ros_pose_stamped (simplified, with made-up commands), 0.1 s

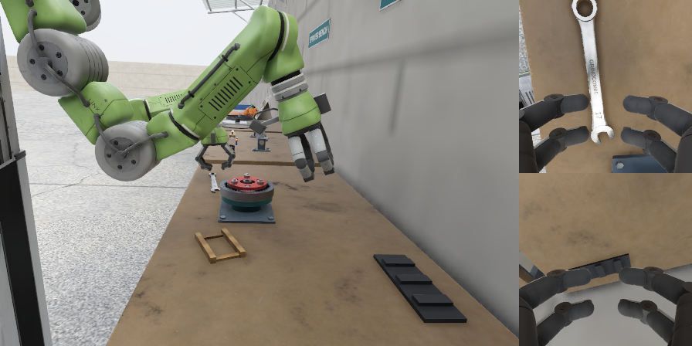R 547 -351 198, 40 -13 -91, 48 87 8, 25, tips 18 -21 131, 18 21 130, -18 20 131, -18 -20 131. L 469 231 58, 10 -2 -99, 97 -23 10, 31, tips 18 24 131, 18 -24 131, -18 -24 130, -18 24 130. Base. Camera 257 -848 346, 31 91 -26, 95 -31 5
right_pose: {position: {x: 0.5473, y: -0.3514, z: 0.1975}, orientation: {x: 0.252, y: 0.943, z: -0.014, w: 0.217}}
right_gripper: {position: 0.0252}
right_thumb: {thumb_x: 0.0180, thumb_y: -0.0206, thumb_z: 0.1306}
right_index: {index_x: 0.0184, index_y: 0.0206, index_z: 0.1305}
right_middle: {middle_x: -0.0184, middle_y: 0.0199, middle_z: 0.1306}
right_ring: {ring_x: -0.0184, ring_y: -0.0200, ring_z: 0.1306}
left_pose: {position: {x: 0.4693, y: 0.2305, z: 0.0577}, orientation: {x: 0.785, y: 0.618, z: 0.032, w: 0.039}}
left_gripper: {position: 0.0312}
left_thumb: {thumb_x: 0.0183, thumb_y: 0.0236, thumb_z: 0.1306}
left_index: {index_x: 0.0184, index_y: -0.0236, index_z: 0.1308}
left_middle: {middle_x: -0.0184, middle_y: -0.0240, middle_z: 0.1304}
left_ring: {ring_x: -0.0184, ring_y: 0.0239, ring_z: 0.1303}
base: {forward: 0.0000, left: 0.0000, turn_left: 0.000}

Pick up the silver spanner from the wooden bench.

right_pose: {position: {x: 0.5473, y: -0.3514, z: 0.1974}, orientation: {x: 0.252, y: 0.943, z: -0.014, w: 0.217}}
right_gripper: {position: 0.0253}
right_thumb: {thumb_x: 0.0180, thumb_y: -0.0205, thumb_z: 0.1306}
right_index: {index_x: 0.0184, index_y: 0.0212, index_z: 0.1304}
right_middle: {middle_x: -0.0184, middle_y: 0.0201, middle_z: 0.1307}
right_ring: {ring_x: -0.0184, ring_y: -0.0202, ring_z: 0.1304}
left_pose: {position: {x: 0.4642, y: 0.2492, z: 0.0469}, orientation: {x: 0.749, y: 0.662, z: 0.002, w: 0.007}}
left_thumb: {thumb_x: 0.0183, thumb_y: 0.0237, thumb_z: 0.1306}
left_index: {index_x: 0.0184, index_y: -0.0237, index_z: 0.1307}
left_middle: {middle_x: -0.0184, middle_y: -0.0241, middle_z: 0.1303}
left_ring: {ring_x: -0.0184, ring_y: 0.0240, ring_z: 0.1302}
